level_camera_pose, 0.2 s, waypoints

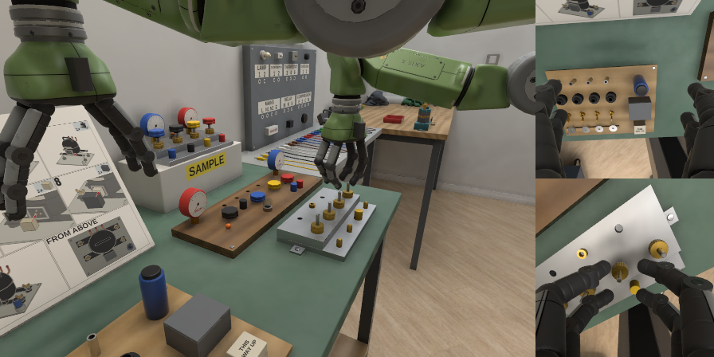R 163 246 653, 0 100 0, 88 0 47, 27, tips 18 -22 146, 18 21 147, -18 20 147, -18 -21 147. L -214 129 339, 0 100 0, 59 0 81, 126, tips 18 74 147, 18 -74 147, -18 -74 147, -18 74 147. Base. Camera 323, 0 35 94, 100 0 0
R541562413500600500588500547027t500500500i500500500m500500500r500500500 L446532335500600500559500581126t500500500i500500500m500500500r500500500 B500500500

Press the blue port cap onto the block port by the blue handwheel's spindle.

R531565423500600500595500532027i500499500m500499500
